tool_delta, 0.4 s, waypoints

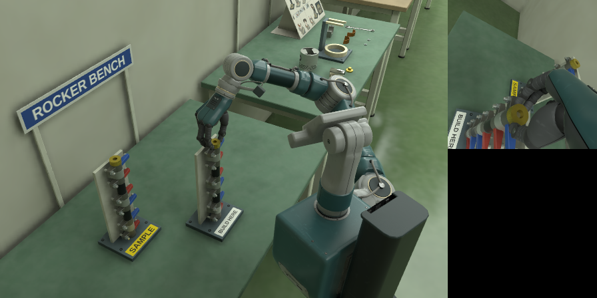R -29 751 970, 0 100 -1, -73 -1 -68, 23, tips 15 27 124, 24 66 125, 6 65 125, -10 40 61, -20 39 55. Base. Camera 1825, 0 63 78, 100 0 0

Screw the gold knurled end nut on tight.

R501500500500499598485t503528490i498486496m499488495r500501496l500501497 B500500500
